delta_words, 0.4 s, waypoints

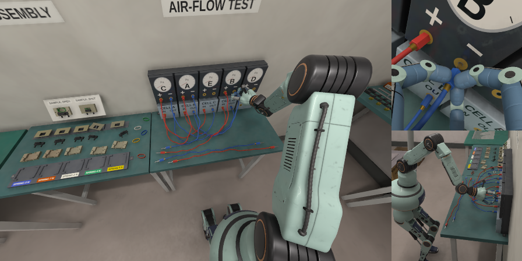R 255 526 673, -38 36 86, 91 -2 41, 8, tips 0 -16 132, 4 3 128, -12 8 132. Base. Head -10 54. Camera 693, 0 81 59, 100 0 0

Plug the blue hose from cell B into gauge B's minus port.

R left 2 up 1 away 8 tipaway 0 close 8t500514491i492495493m518488484 B500500500 E499499
